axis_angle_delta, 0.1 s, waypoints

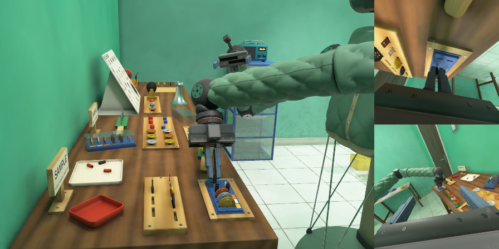R 595 -92 260, 38 92 -7, 90 -39 -19, 110. L 771 411 45, 2 57 -82, -100 4 0, 8. Base. Camera 962 1151 383, -16 -95 -27, -99 16 2

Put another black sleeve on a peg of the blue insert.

right position: -0.1 -0.1 0.0; rotation: 0.31 -0.95 -0.04 0.1
left position: 0.0 0.0 -0.6; rotation: -0.85 0.52 -0.05 0.2; gripper: 0.0
base: 0.0 0.0 -0.1
